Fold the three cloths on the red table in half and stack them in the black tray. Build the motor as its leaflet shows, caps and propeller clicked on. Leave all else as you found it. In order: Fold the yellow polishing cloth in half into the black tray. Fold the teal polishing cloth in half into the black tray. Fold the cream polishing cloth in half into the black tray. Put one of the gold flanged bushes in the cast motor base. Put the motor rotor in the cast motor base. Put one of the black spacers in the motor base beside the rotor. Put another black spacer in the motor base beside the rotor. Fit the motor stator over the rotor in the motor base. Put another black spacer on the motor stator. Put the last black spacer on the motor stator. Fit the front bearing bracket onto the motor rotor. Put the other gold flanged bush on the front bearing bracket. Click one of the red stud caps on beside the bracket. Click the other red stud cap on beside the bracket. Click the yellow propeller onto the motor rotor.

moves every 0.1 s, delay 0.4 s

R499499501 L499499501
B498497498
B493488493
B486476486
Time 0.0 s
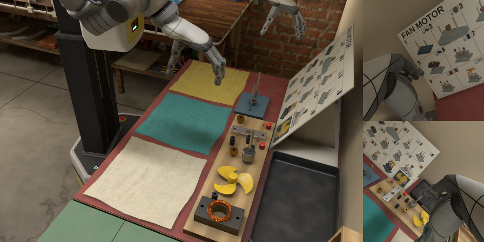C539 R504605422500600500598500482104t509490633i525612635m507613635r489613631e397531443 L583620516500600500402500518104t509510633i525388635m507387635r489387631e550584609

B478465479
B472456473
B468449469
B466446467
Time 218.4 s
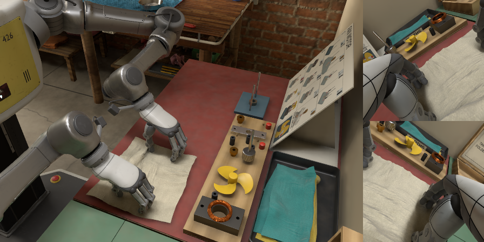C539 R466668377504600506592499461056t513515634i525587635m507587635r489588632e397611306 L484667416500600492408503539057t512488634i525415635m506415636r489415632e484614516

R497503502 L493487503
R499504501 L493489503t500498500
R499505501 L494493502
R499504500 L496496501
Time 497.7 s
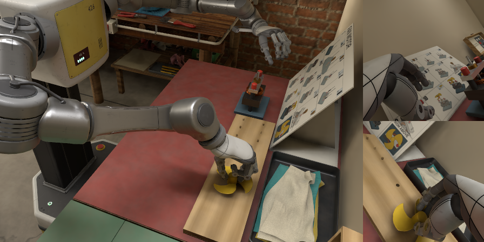C539 R530660388500600500600500502021t515532634i526569635m507569635r489543571e426584353 L581642512519569430467572561040t514477634i525421636m507421635r489420632e496627617

Rt501512497i499498498m500495498r500500497
Rt501511498i499499499
Rt501510498i499497499r500500497
Rt501509498i499496499m499495498r500500497
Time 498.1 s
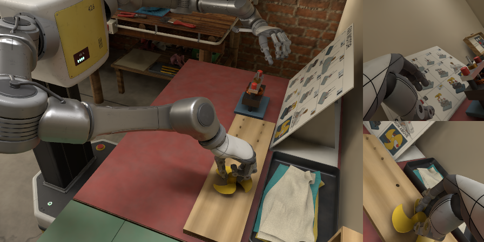C539 R530659388500600500600500502019t515531634i526565636m507567636r489543571e426584353 L581642512519569430467572561040t514477634i525421636m507421635r489420632e496627617

Rt501509498r500500497
Rt500509498r500500497
Rt500509498r500501497
Rt500509497r500501497
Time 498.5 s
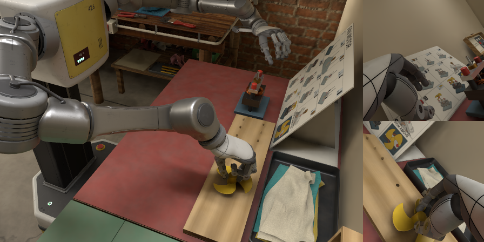C539 R530660388500600500600500502017t516533634i526566636m507566635r489544568e426584353 L581642512519569430467572561040t514477634i525421636m507421635r489420632e496627617

R499498500t500509497r500501497
R499496500t500509497r500501497
R499491500t500508498
R498487500t500508498r500501499
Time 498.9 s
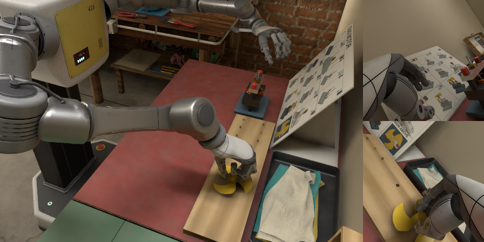C539 R530660388500600500600500502016t516533634i525566635m506566635r489544565e426584353 L581642512519569430467572561040t514477634i525421636m507421635r489420632e496627617

R499482501t500508498r500501499
R500478503t500508498
R502476507t500508498
R503476510t499508498
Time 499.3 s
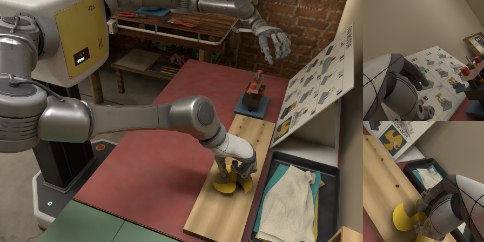C539 R530658388500600500600500502016t516533634i525566635m506566635r489545561e426583353 L581642512519569430467572561040t514477634i525421636m507421635r489420632e496627617

R505476516t499508498
R506477522t499508498e514487509
R508479528500501500500t499508498
R508480533t499508498
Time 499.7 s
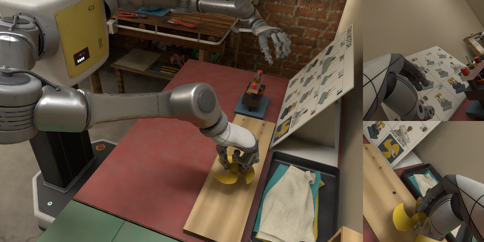C539 R530651389500600500600500502016t516533634i525566635m506566635r489546560e425579354 L581642512519569430467572561040t514477634i525421636m507421635r489420632e496627617

R509482536500502500500t499508498
R509484537t499508498
R510486537500501500500t499508498
R510486535500501500500t499510498i500495499e525492518
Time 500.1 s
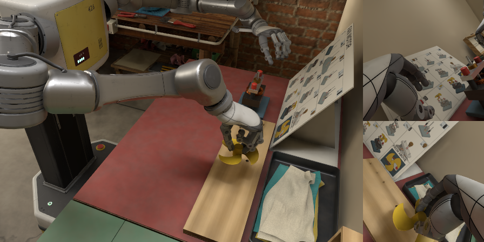C539 R533642397500600500600500501016t516533634i525565635m506566635r489546560e430574357 L581642512519569430467572561040t514477634i525421636m507421635r489420632e496627617

R509487534500502500500t499508498i500496499e524490519
R510487534t499509498
R510488534500502499500t498508498
R510488533t498508498
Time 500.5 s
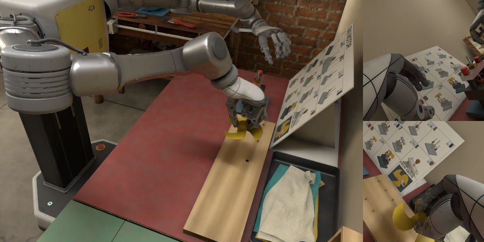C539 R538634413500600500600500499016t516533634i525565635m506566635r489546560e439571363 L581642512519569430467572561040t514477634i525421636m507421635r489420632e496627617

R510489534500502499500t498509498
R510489535t498509498
R510491535500502500500t498509497e524494527
R511492535t498509497e523494528
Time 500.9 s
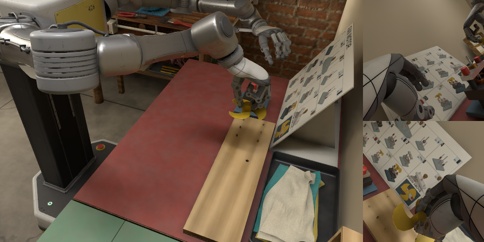C539 R542630428500600500600500496016t516533634i526565635m506566635r489546560e448567370 L581642512519569430467572561040t514477634i525421636m507421635r489420632e496627617

R511494535500502500500t498509497e523497529
R510496535t498508498e522499529
R510498535500502499500t498508498e521500530
R510499535t498508498e521502531
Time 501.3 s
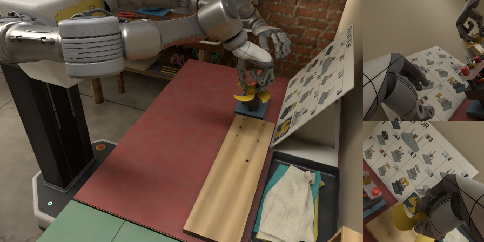C539 R547626442500600500600500494016t516533634i526565635m506566635r489546560e457565380 L581642512519569430467572561040t514477634i525421636m507421635r489420632e496627617

R510499535500502499500t498509498e519503531
R509499532t498509498e517502530
R508500528501501500500t498509498
R507500523501501500500t498509498
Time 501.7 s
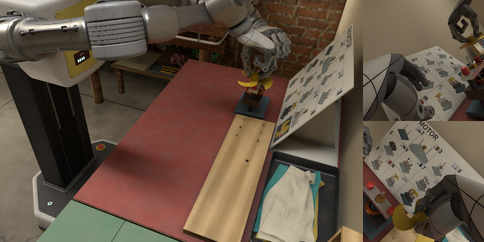C539 R552624457500600500600500491016t516533634i526565635m506566635r489546560e466564392 L581642512519569430467572561040t514477634i525421636m507421635r489420632e496627617

R506502519500501499500t498509498
R505504515t498509497
R503505511t497509497
R502505507t497508497
